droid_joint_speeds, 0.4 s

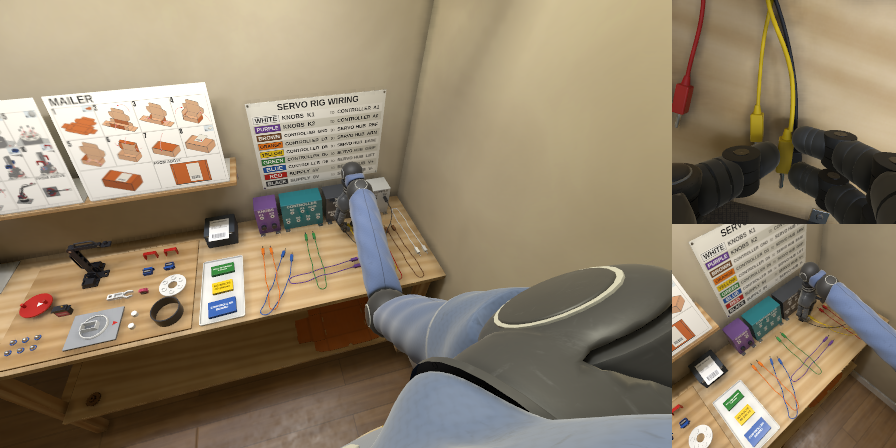R joints 27 12 24 72 -7 -101 -103, 826 -584 57, 1 0 -100, 11 99 0, 7, tips 0 -15 175, 15 15 177, -15 14 177. Torso joints 925. Base. Head -34 45. Camera 124 -52 943, 59 -39 -71, -55 -83 0

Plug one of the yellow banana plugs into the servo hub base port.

[0.20, 0.00, -0.22, -0.30, 0.19, 0.11, 0.36, 1.00, 0.000, 0.000, 0.000, 0.000, 0.000, 0.000, 0.000, 0.000, 0.000, 0.000, 0.000, 0.000, 0.000, 0.00, 0.00]
